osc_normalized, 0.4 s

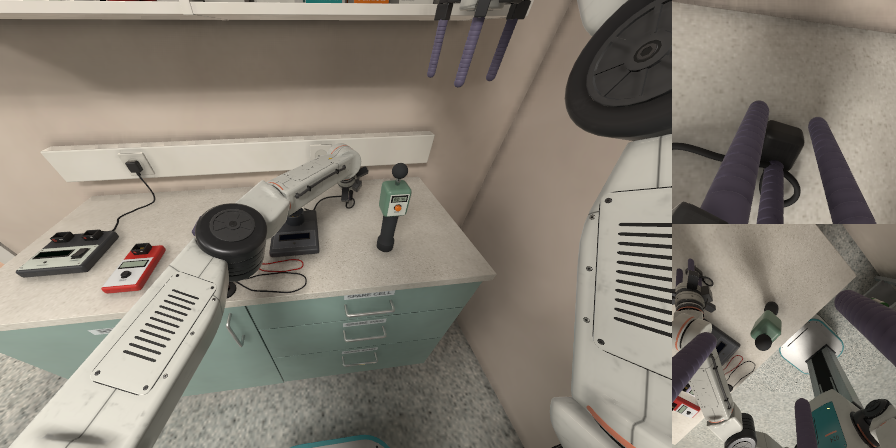R 638 -317 1330, 0 0 -100, 0 -100 0, 116. L 883 -147 918, 58 -19 -79, 16 -93 33, 42. Camera 141 -12 1397, 75 -9 -65, -11 -99 0

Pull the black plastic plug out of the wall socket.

[0.000, -0.001, 0.000, 0.000, 0.000, 0.000, -1.00, -0.004, -0.001, 0.012, 0.000, 0.000, 0.000, 0.44]
